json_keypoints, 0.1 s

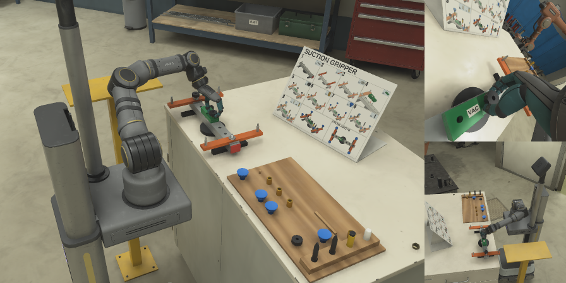R 428 285 982, 0 1 -100, 45 -89 -1, 24, tips 12 21 104, 20 57 105, 6 58 105. Base. Camera -215 -1050 1885, 35 74 -57, 90 -43 1
{"arm": {"points": [427.6, 283.9, 1102.1, 418.2, 304.9, 982.2, 438.1, 265.4, 981.9], "thumb": [12.3, 20.6, 104.2], "index": [20.0, 57.3, 104.8], "middle": [5.8, 57.8, 104.9]}, "base": [0.0, 0.0, 0.000]}

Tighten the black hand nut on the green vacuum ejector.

{"arm": {"points": [427.9, 284.8, 1102.6, 429.7, 299.7, 982.6, 427.0, 269.7, 982.6], "thumb": [13.3, 24.6, 104.2], "index": [20.0, 55.3, 104.8], "middle": [5.8, 55.8, 104.9]}, "base": [0.0, 0.1, 0.000]}
